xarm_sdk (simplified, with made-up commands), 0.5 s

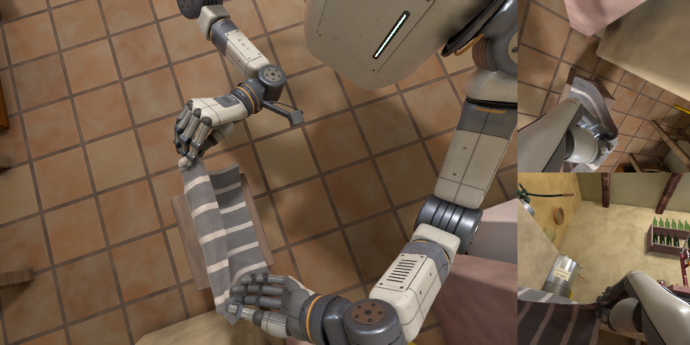R 425 -114 498, 95 -2 -30, 28 -31 91, 0, tips 16 48 123, 26 54 127, 6 44 124, -13 47 122, -28 49 109. L 574 106 513, 53 -81 -24, 3 -26 96, 0, tips 14 -41 125, 23 -50 126, 4 -50 125, -12 -47 122, -28 -49 109. Camera 431 51 977, -12 -10 -99, -60 80 -1
right.set_servo_cartesian([424.9, -113.7, 498.5, 108.4, -16.7, 83.5])
right.set_gripper_position(0)
right.move_thumb(16.3, 47.8, 123.4)
right.move_index(25.6, 54.0, 126.7)
right.move_middle(5.6, 43.6, 123.7)
right.move_ring(-12.8, 46.8, 121.6)
right.move_little(-27.9, 49.3, 108.9)
left.set_servo_cartesian([573.8, 106.2, 512.9, 103.9, -6.7, 31.4])
left.set_gripper_position(0)
left.move_thumb(14.4, -40.8, 124.8)
left.move_index(22.6, -49.8, 125.5)
left.move_middle(4.5, -49.8, 124.9)
left.move_ring(-12.4, -46.9, 122.0)
left.move_little(-27.6, -49.1, 109.3)

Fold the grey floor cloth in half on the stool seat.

right.set_servo_cartesian([465.6, -140.6, 444.8, 110.9, -15.2, 85.2])
right.move_thumb(19.2, 74.3, 109.4)
right.move_index(18.9, 34.1, 117.9)
right.move_middle(4.7, 38.7, 121.0)
left.set_servo_cartesian([612.3, 79.9, 458.1, 104.4, -6.6, 32.1])
left.move_thumb(19.4, -73.8, 108.3)
left.move_index(18.4, -30.4, 116.7)
left.move_middle(5.2, -41.5, 120.8)
left.move_ring(-12.4, -47.5, 121.9)
left.move_little(-28.0, -48.5, 109.2)
